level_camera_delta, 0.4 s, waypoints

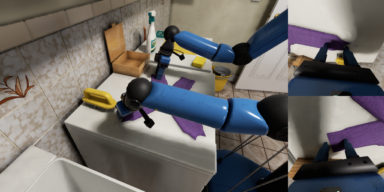R 82 442 709, -22 98 -3, 1 -3 -100, 49. L -72 440 418, -28 84 46, -83 3 -55, 50. Base. Camera 1308, 0 65 76, 100 0 0

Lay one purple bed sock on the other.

R500504479501500500460 L517504511499500500480 B500500500
